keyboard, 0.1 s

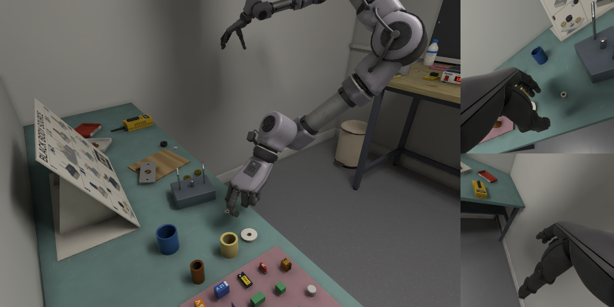R 12 270 1564, 0 100 0, -97 0 26, 96, tips 15 -12 123, 26 105 124, 5 106 125, -16 106 122, -40 102 103. L 25 504 584, 0 100 0, 74 0 68, 56, tips 15 -12 124, 24 -83 126, 5 -83 125, -11 -40 66, -27 -38 60. Base. Camera 564, -1 51 86, 100 2 0

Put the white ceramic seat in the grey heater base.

L> s4 q3
